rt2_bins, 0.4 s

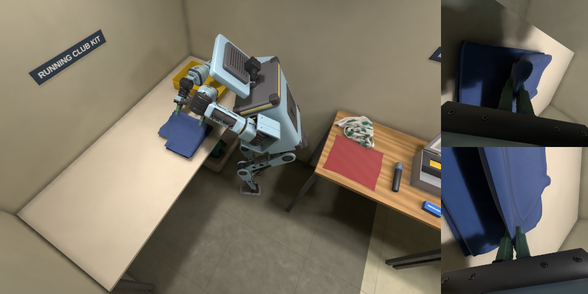R 603 6 81, 25 65 -71, 25 67 70, 7. L 427 75 85, 25 67 -70, 24 66 71, 8. Base. Camera 165 970 1204, 8 -55 -83, -99 -15 0

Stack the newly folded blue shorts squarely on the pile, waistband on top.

0 125 121 123 128 128 128 243 126 121 123 128 128 128 241 128 128 128
